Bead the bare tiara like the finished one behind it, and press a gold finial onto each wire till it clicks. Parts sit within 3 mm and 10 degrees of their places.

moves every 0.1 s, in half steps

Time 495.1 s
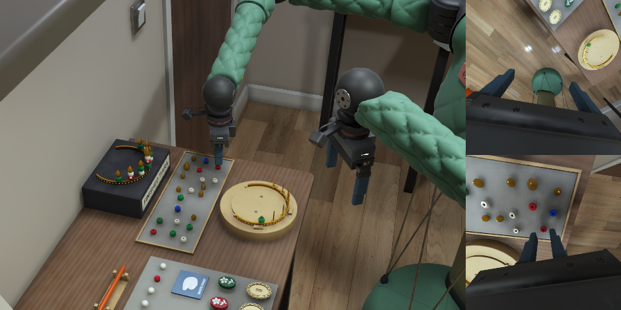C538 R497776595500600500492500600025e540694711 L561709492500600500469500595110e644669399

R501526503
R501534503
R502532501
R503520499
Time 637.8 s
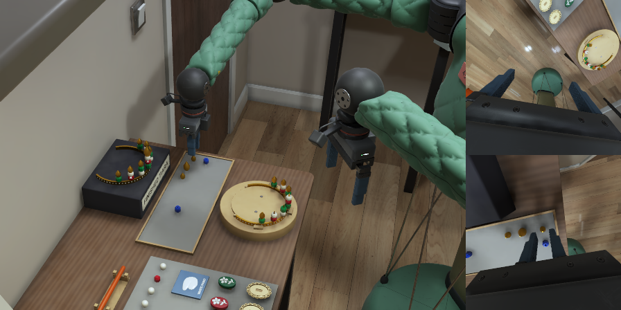C538 R479776604500600500527500596024e541694713 L561709492500600500469500595110e644669399

hold
R503496497
hold
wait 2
R500512500
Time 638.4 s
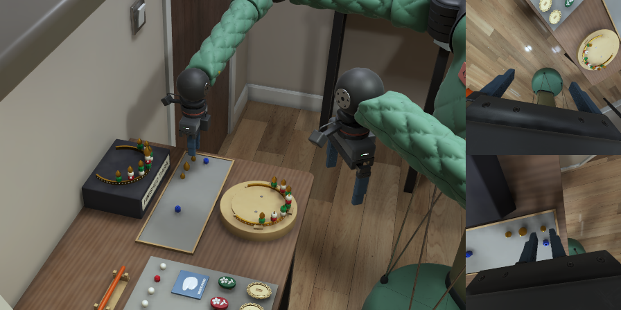C538 R479776604500600500527500596024e541694712 L561709492500600500469500595110e644669399

R500526500
R500534500
R500532500
R502518501
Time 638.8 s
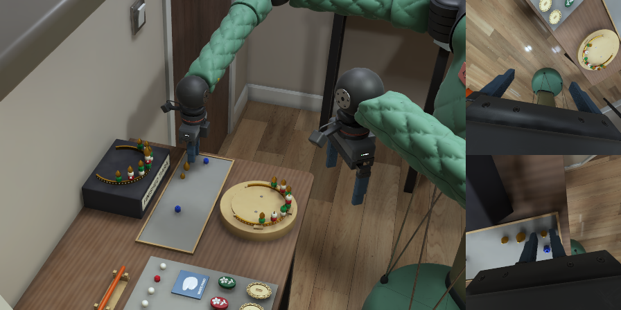C538 R479781604500600500526500596024e540697711 L561709492500600500469500595110e644669399

hold
hold
R502496501500500500476
hold
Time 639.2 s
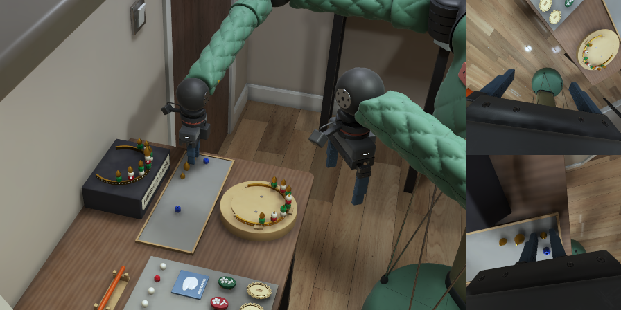C538 R479783604500600500527500596024e540697711 L561709492500600500469500595110e644669399

hold
hold
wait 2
R503494499
R507478494500498500500
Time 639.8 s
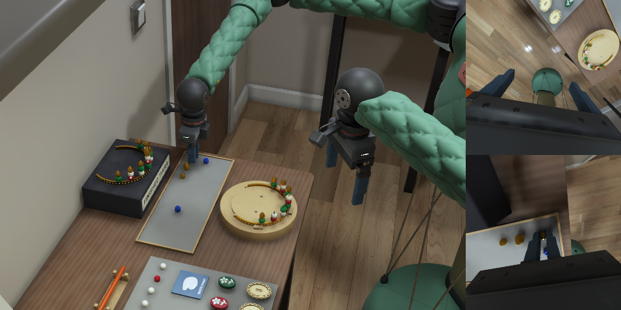C538 R479783604500600500527500596013e540697711 L561709492500600500469500595110e644669399

R515458484
R534446460500494500500
R553446433500488500500e475486460
R564452418502486501500e469486449
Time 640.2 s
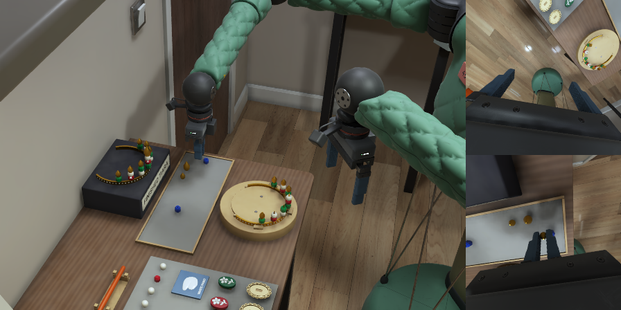C538 R485774596500600500522500598013e538694709 L561708493500600500469500595110e644669399

R567458415500486500500e468492441
R569464411500486500500e468494441
R568466413501486498500
R570470414501486498500
